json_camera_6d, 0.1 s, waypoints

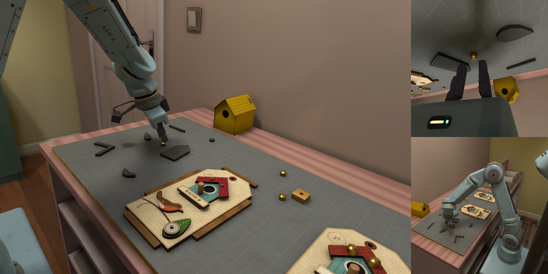R -122 -10 711, 24 83 51, -40 -39 83, 24. Base. Camera 332, 7 -91 -40
{"arm": {"position": [-0.122, -0.010, 0.711], "rotation": [-0.883, 0.405, -0.237, -0.403, -0.393, 0.827], "gripper": 0.024}, "base": [0.000, 0.000, 0.000]}

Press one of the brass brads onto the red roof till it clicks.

{"arm": {"position": [-0.122, -0.011, 0.710], "rotation": [-0.881, 0.405, -0.246, -0.411, -0.393, 0.823], "gripper": 0.024}, "base": [0.000, -0.001, 0.000]}
